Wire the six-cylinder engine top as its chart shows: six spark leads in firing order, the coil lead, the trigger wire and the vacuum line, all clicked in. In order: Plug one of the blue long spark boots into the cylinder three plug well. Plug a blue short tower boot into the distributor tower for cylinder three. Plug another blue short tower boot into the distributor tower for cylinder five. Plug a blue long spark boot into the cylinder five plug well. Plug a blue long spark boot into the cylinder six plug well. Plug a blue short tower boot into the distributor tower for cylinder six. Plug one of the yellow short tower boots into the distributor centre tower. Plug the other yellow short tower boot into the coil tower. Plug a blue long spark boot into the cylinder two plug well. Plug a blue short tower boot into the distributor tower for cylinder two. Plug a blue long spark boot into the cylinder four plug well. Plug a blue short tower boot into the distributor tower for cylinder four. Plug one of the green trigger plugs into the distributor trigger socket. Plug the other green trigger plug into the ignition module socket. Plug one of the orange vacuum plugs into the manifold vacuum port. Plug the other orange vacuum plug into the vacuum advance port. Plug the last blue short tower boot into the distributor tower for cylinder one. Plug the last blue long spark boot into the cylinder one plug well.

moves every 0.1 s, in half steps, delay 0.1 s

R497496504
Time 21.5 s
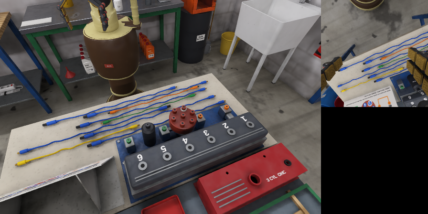C549 R426577424500600501600500497132e412472521

B502500500
B507499500
R497498499 B513497500
B520496500
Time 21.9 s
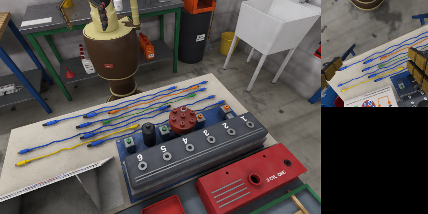C549 R426577422499600501600501497132e412472520

B526495500
B531494500
B536493500
B540492500
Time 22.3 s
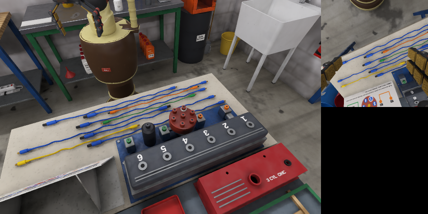C549 R423577410500600501600501497132e410472509

B542491500
B543491499
B543492499
B542492500
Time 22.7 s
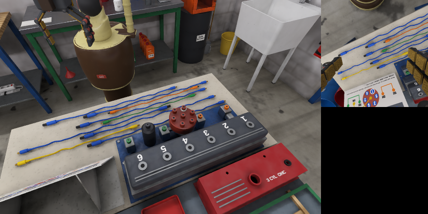C549 R419577392500600501600500497132e405472492

B540492500
B537493500
B533494500
B528494500
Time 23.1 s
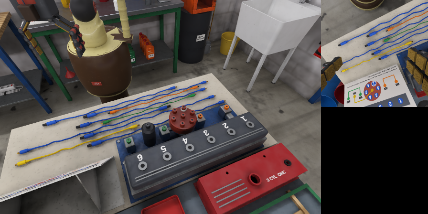C549 R415577376500600501600500497132e402472476

B522495500
B515497500
B508499500
hold
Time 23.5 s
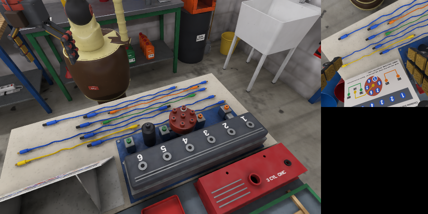C549 R413577368500600501600500497132e399472467

hold
hold
hold
hold
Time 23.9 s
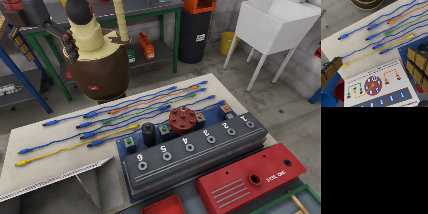C549 R414577368499600501600501497132e399472466

hold
hold
hold
R499514507500514500460
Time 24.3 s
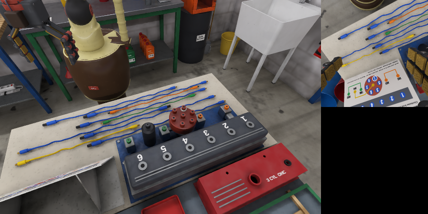C549 R413577368500600501600501497132e399472465

R501536511500530500460
R501556515500546500460
R503568519499556498500
R504576520499560498460
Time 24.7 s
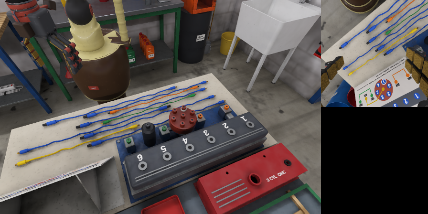C549 R414586370499600501596501472124e400473464

R504578525499564498460
R505580527497566499460
R507584526497566499460
R507592526497564499463
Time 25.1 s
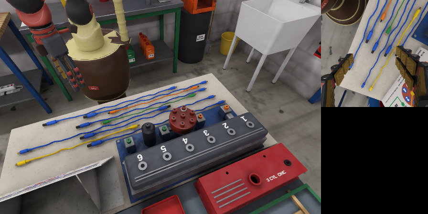C549 R416604374500600501572501431092e400475460

R505598522499562498500
R502604517500548500500
R500602513500532500500
R499586507
